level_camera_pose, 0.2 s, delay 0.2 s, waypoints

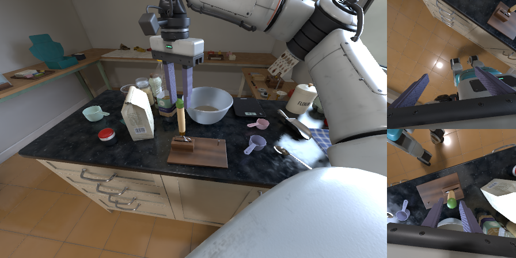R -42 208 362, 0 100 0, -84 0 55, 44. L -243 37 -23, 0 100 0, 85 0 53, 128. Base. Head -32 42. Camera 1349, 0 67 74, 100 0 0
R489552340500600500416500555044 L439509244500600500585500553128 B500500500 E500500

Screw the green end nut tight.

R489552340500600500400500507044 E501500
